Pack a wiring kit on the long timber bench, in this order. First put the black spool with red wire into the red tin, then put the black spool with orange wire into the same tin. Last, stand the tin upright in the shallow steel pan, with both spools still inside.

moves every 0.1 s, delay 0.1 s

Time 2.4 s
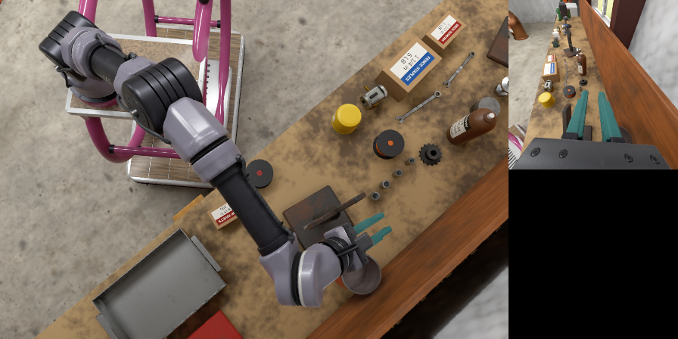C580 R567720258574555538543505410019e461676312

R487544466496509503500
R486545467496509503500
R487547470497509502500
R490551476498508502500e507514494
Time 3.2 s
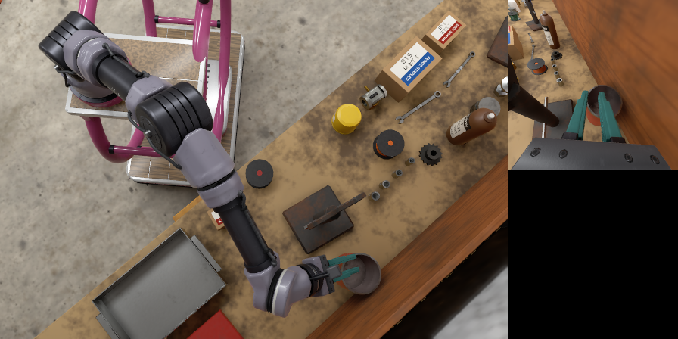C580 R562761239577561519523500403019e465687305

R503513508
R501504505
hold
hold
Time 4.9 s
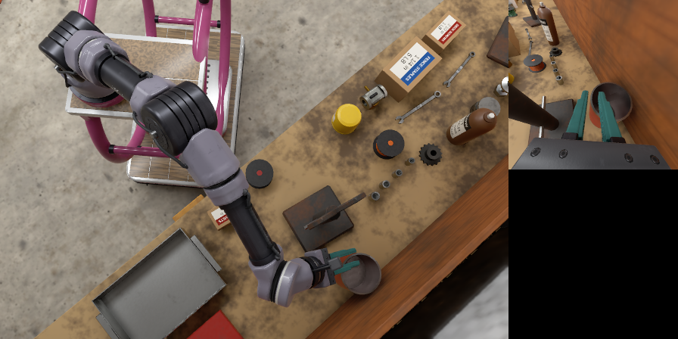C580 R564767242577561518523500403019e467689306

R509516505
R506515503
R505514503
R503512502
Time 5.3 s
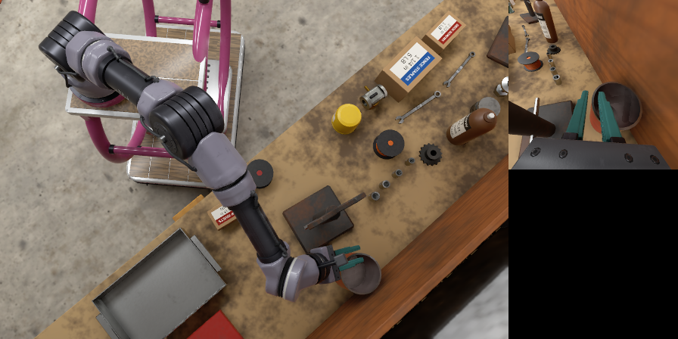C580 R568774244577561518523500403019e470694305

R503508502
R501504501
hold
hold
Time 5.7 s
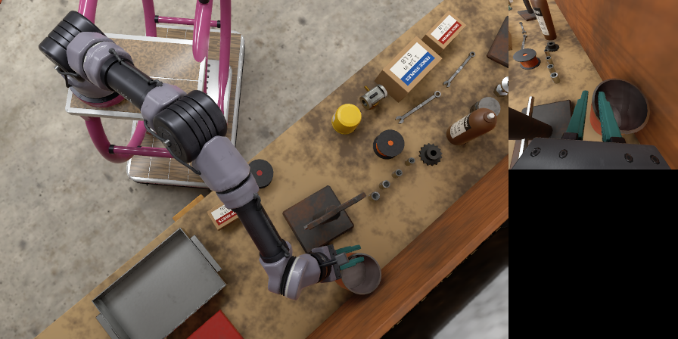C580 R570779244577561518523500403019e471696304

R499498501500501501481
hold
R500498502500500500500
R499499501
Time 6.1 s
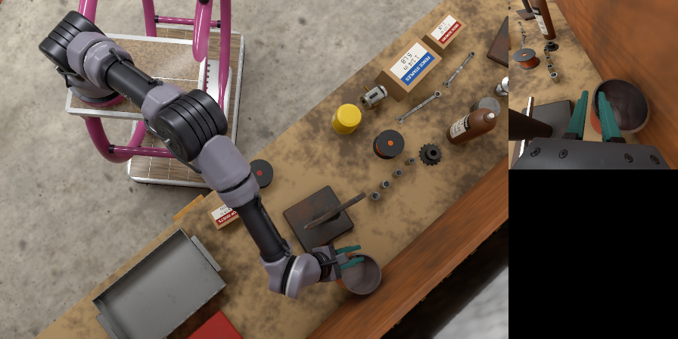C580 R570779244577562518522500403011e471696305

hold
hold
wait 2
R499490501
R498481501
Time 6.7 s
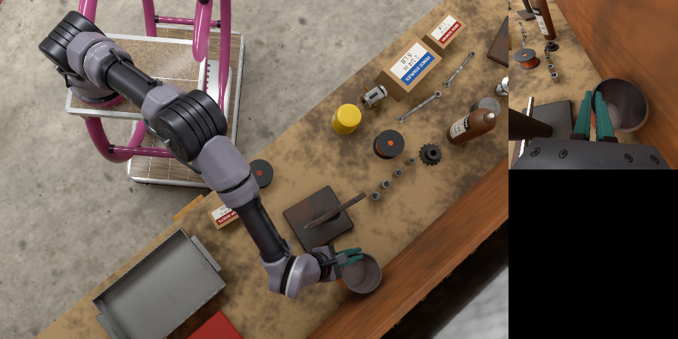C580 R569778244577562518523500403006e471696305

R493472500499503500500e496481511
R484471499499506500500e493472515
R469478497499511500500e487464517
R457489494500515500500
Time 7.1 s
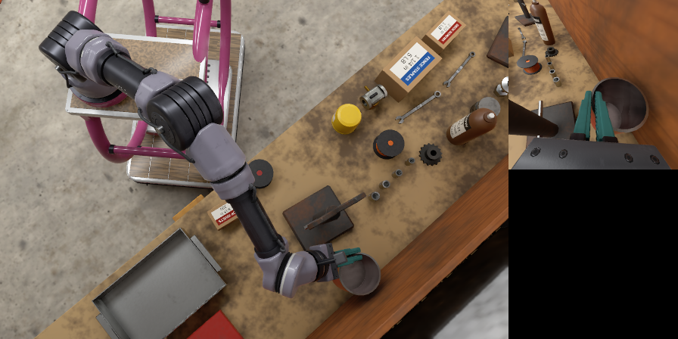C580 R565769244578562513517500401006e469689308

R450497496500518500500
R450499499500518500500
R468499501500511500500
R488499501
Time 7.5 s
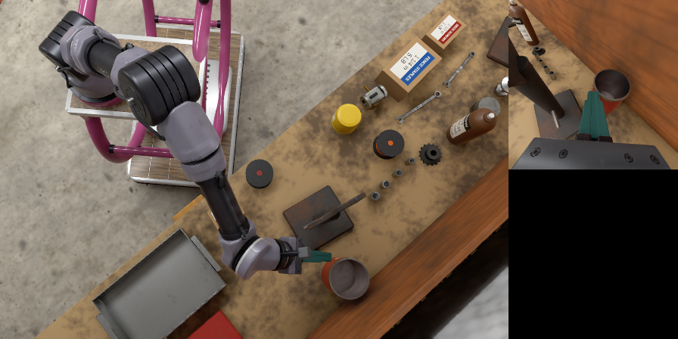C580 R545767242579561493492500400000e460671316

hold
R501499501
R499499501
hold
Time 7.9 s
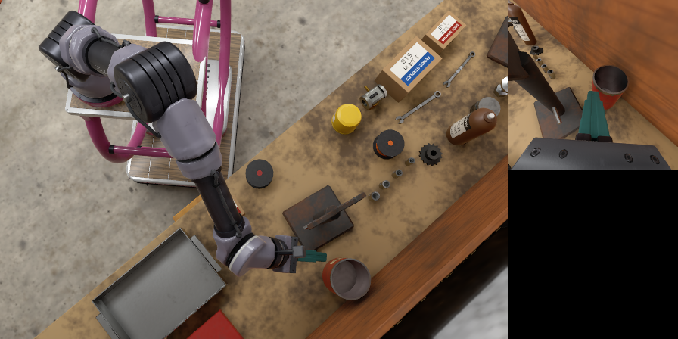C580 R545767242579561493492500400000e460671316

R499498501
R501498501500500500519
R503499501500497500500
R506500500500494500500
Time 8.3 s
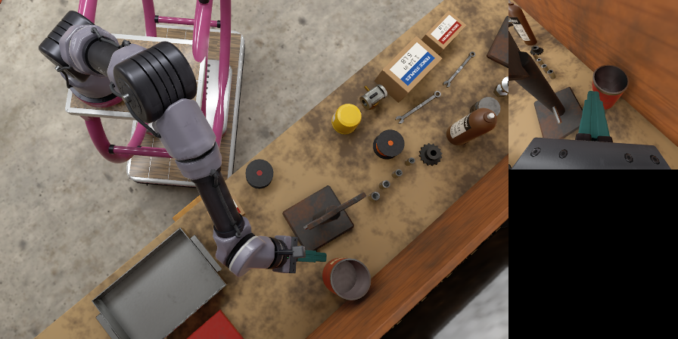C580 R545767242579561494492500400000e459671316

R508501499500492500500
R510501499500490500500
R510501499500489500500
R510501499500489500500
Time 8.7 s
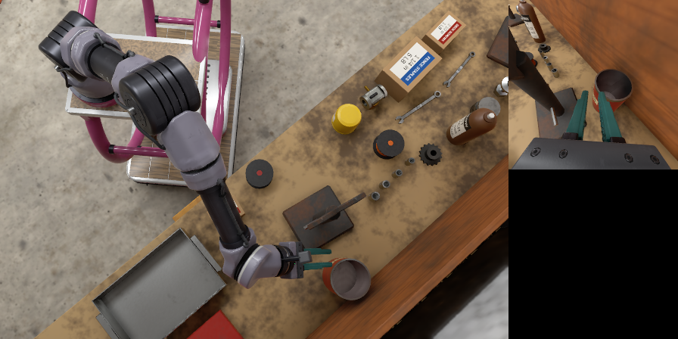C580 R549768241579562504505500400019e461675312

R510501500500489500500
R510501498500489500500
R510501499500489499500
R510501499500489499500
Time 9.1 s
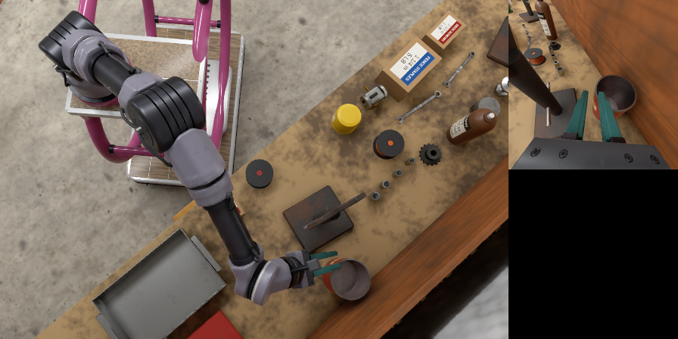C580 R553769240577562516521500402019e462683306

R510501499500490500500
R510501499499490500500
R509504500500491500500
R507508500500494500500
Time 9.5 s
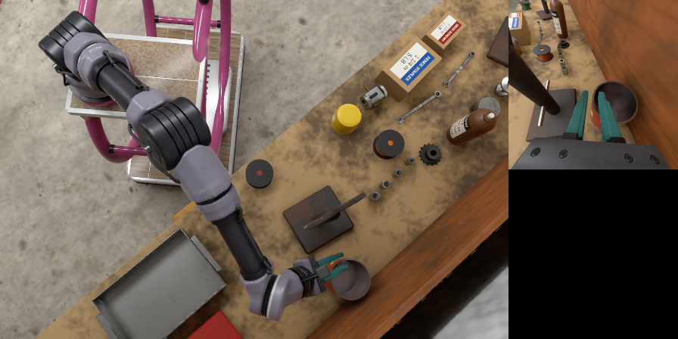C580 R557770240574562527535500406019e464692300

R506512503500497500500
R505513504
R505513503
R504511503
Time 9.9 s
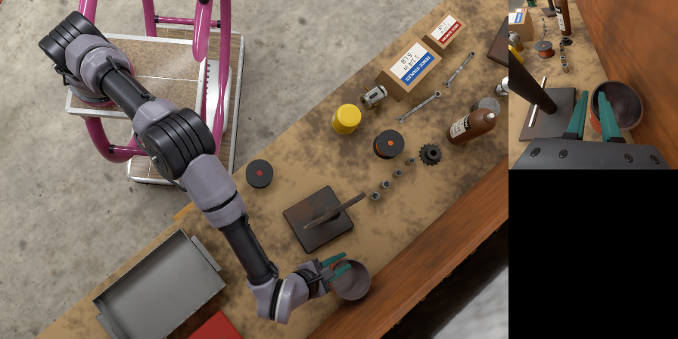C580 R560776240572562531539500408019e465699297

R502506502
hold
hold
R499498501500500499481
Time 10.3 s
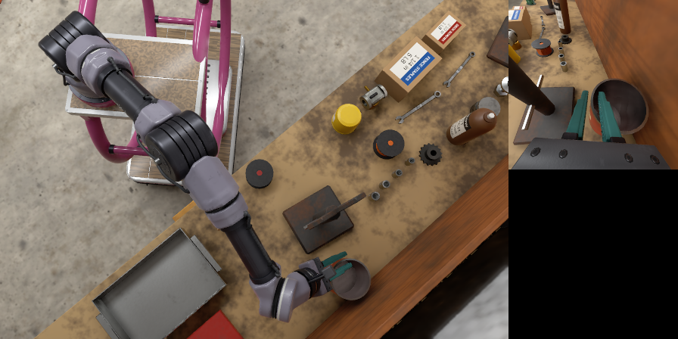C580 R561779240572562530539500408019e466701296

hold
R499499501
hold
hold
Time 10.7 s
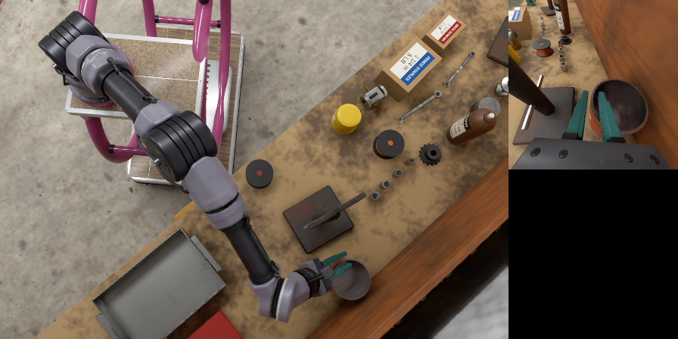C580 R561779240573561531539500408009e466701296

hold
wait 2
R499489501
R498480501
R494471502499503500500
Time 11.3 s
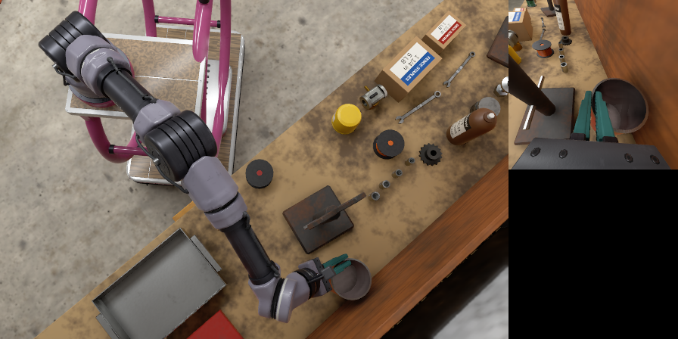C580 R561776240573561531539500408007e466701296

R488472503500506500500e495468517
R480478505500511500500
R472490506500515500500
R466496508500518500500
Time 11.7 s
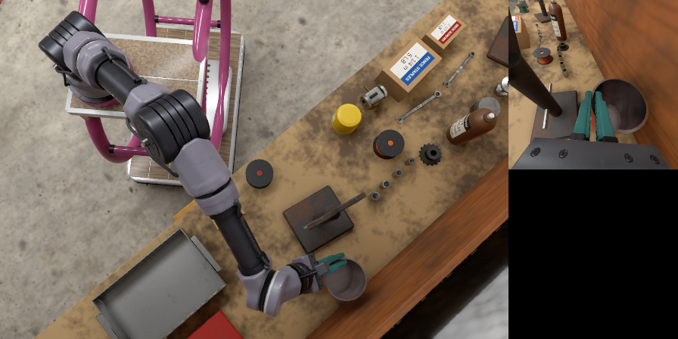C580 R555767241576561522528500404007e463688302

R463498508500520500500
R462499508500520501500
R462499507500520501500
R463499507500520501500
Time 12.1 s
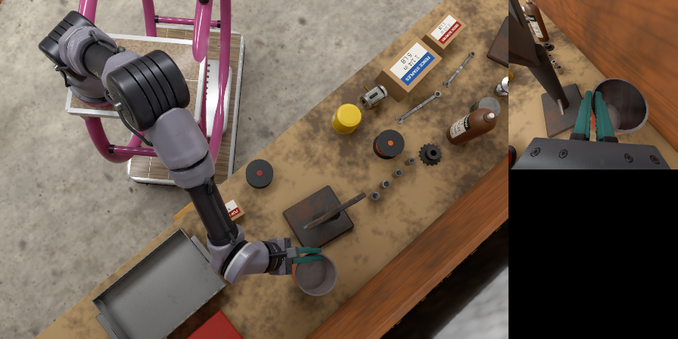C580 R540767244579561500500500400006e457671313

R462499507500520500500e489474526
R462499509499520500500
R461500508499520500500
R464501507500518500500
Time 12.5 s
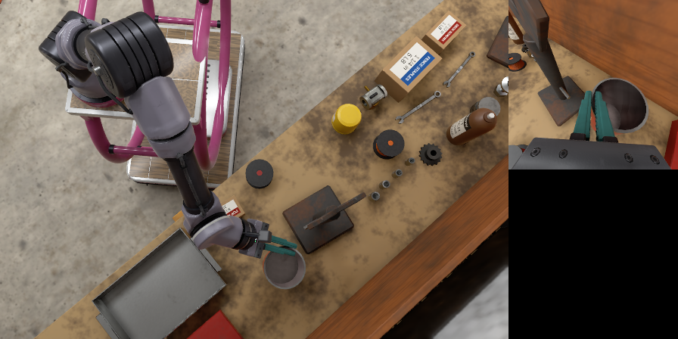C580 R522767247575561474467500405006e450658326

R469505506501516500500
R478515504500511501500
R487525503500507501500
R494525501
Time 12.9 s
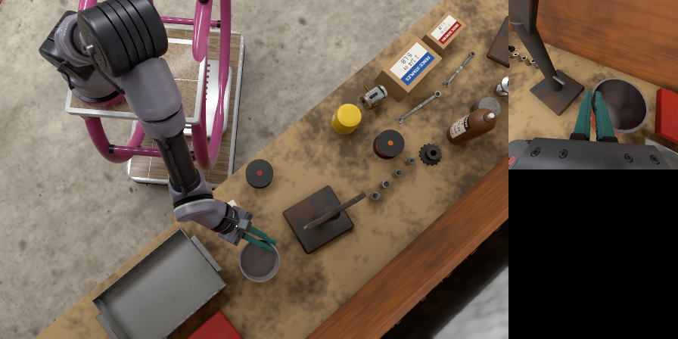C580 R513772248569562463453500412007e450656330

R498517501500501500510
R500509501500500500507
hold
hold
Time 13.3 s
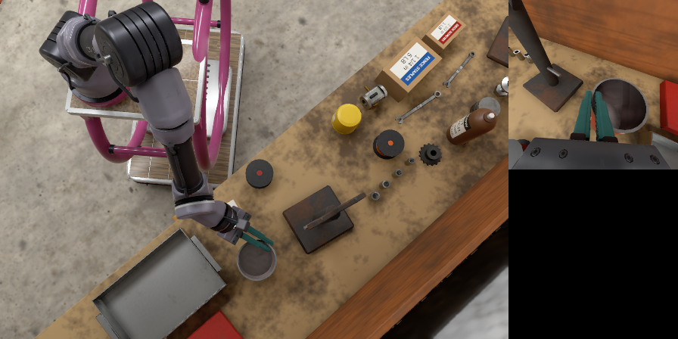C580 R512779249569562462451500413007e455660328

hold
hold
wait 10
R498491502
R496481503
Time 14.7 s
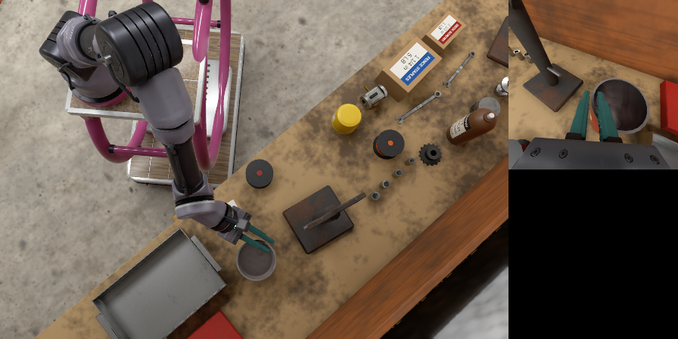C580 R512779249568562462451500413014e455660328

R494471504499500500500
R493468505498499500510
R494476507497496500500
R494487509495493501500
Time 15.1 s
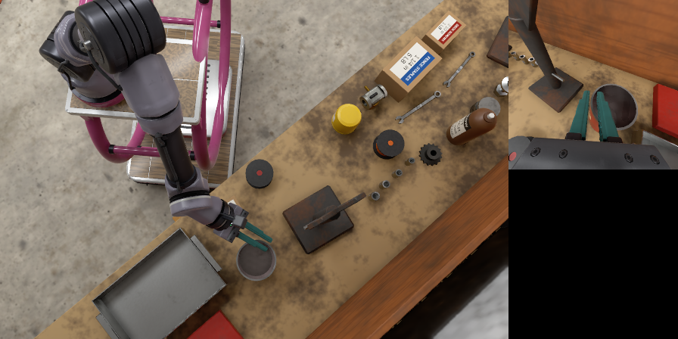C580 R510769250569561461451499413014e448653332

R493496512492489502500e498497504
R492500515489486503500
R491502515488485503500
R491502516488485503500
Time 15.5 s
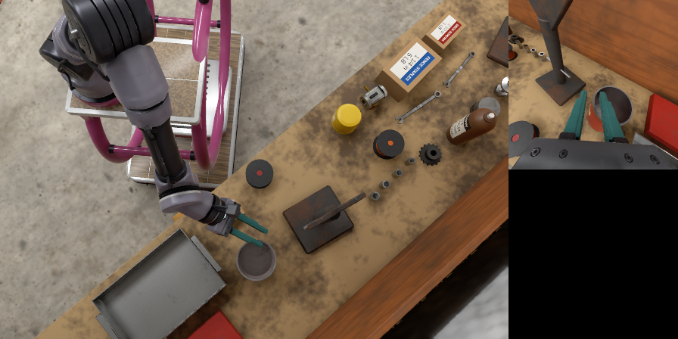C580 R507766254572559465465488407024e445651334

R491502516488484503500
R491502517487484503500
R490502517487484503500
R491502517488484503500
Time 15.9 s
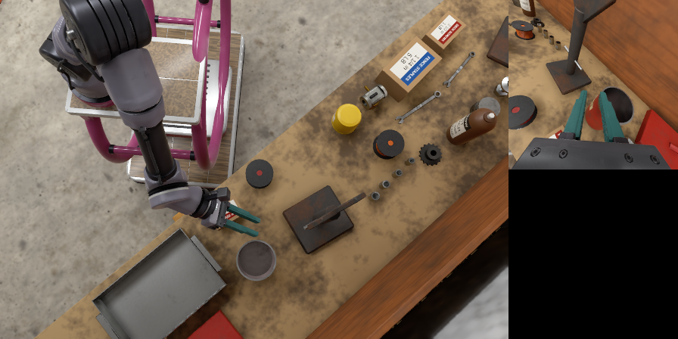C580 R503768260577557471487470406024e444651333

R491502516488485503500
R491502517488485503500
R490502517488484503500
R490503517488484503500
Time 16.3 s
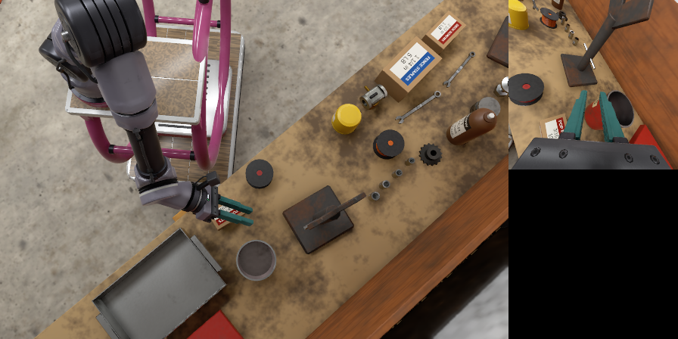C580 R499769267580556478509454412024e443651332

R491503516488484503500
R491503517488484503500
R490502517488484503500
R490502517487484503500
